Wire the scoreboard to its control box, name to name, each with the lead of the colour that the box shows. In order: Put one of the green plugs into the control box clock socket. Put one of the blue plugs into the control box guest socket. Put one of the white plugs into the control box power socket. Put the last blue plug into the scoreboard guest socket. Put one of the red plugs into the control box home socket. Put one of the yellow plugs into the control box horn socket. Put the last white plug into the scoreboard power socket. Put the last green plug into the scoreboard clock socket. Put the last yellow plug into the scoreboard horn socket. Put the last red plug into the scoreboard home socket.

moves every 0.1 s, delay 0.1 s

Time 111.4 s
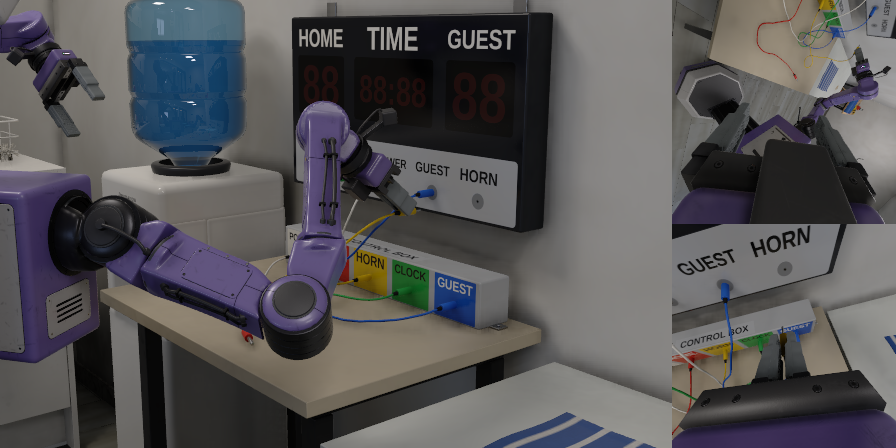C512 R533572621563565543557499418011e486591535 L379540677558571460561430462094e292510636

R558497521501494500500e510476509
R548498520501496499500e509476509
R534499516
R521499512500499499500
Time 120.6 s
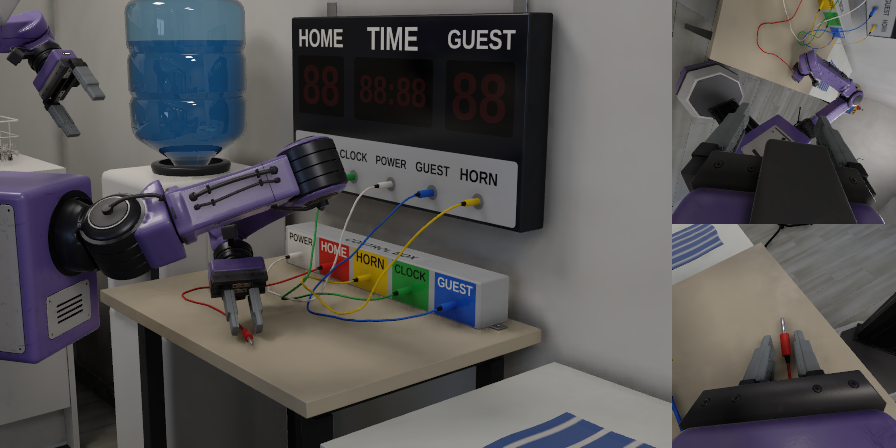C512 R461621604522564426404500471030e489550580 L379540677558571460561430462094e292511636

hold
hold
hold
R500500500500500500470
hold
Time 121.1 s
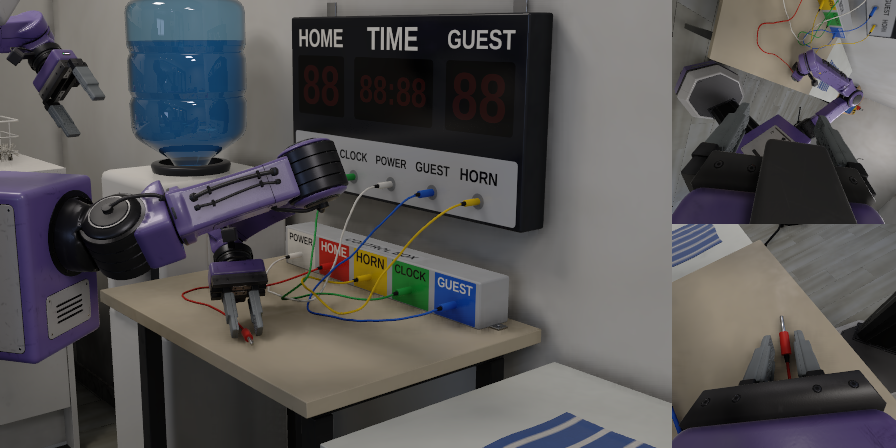C512 R461622604522564427404500471029e489551580 L379540677558571460561430462094e292511636

hold
hold
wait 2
R500493500500499500500
R500485500500497500500
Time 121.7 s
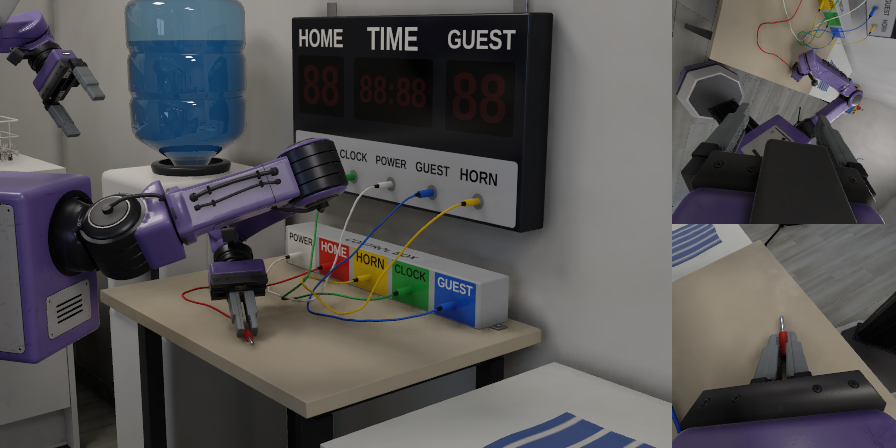C512 R461622604522564427404500471013e489551580 L379540677558571460561430462094e292511636

R499472502500493500500
R497461504500489500500e485461500
R494454508500484500500e475448505
R492452513500479500500e469444507
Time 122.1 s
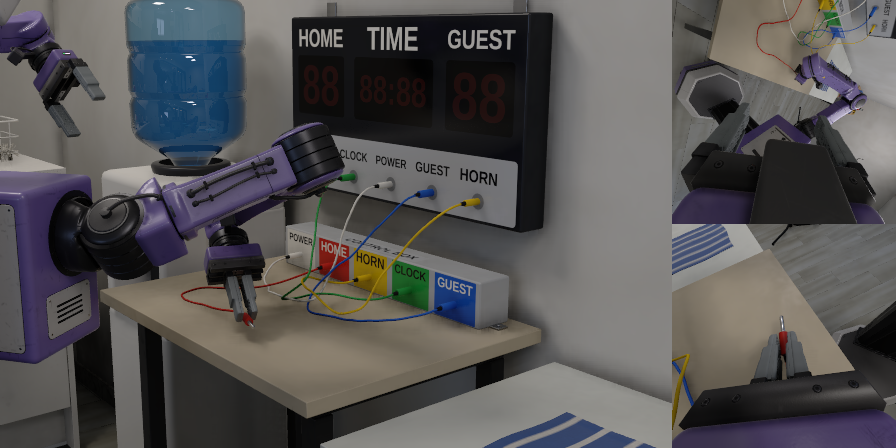C512 R460612605530565430408500461012e486541580 L379540677558571460561430462094e292510636

R490452516499477500500
R489454519499475500500
R491459524499475500500
R494465530500474499500
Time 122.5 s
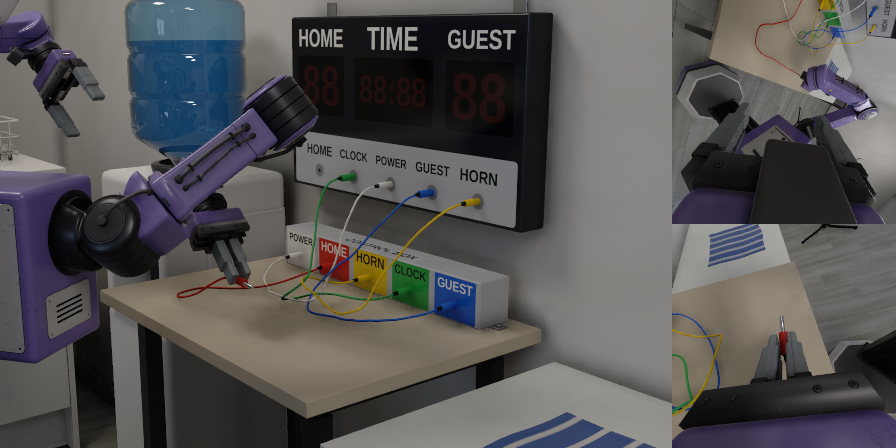C512 R457597611547564439421499438012e475526582 L379540677558571460561430462094e292510636

R498473538500474500500
R502479544500474500500
R505484549500474500500
R506486551500473500500
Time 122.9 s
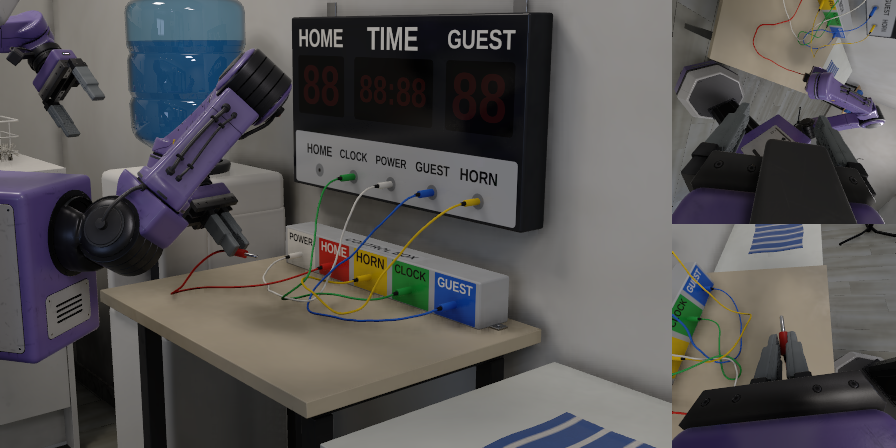C512 R457590624562564455441499419013e466519586 L379540677558571460561430462094e292510636

R506487551501473499500
R506486551501473500500
R506486552501473500500
R506487552500474500500
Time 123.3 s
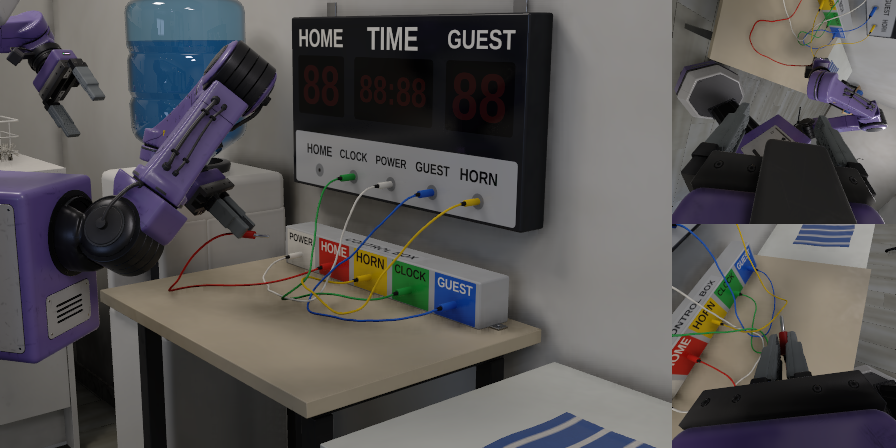C512 R459585640572564474467499406013e461517590 L379540677558571460561430462094e292510636

R505487552500474499500
R505487552501474500500
R504487553501473500500
R504487552501473500500
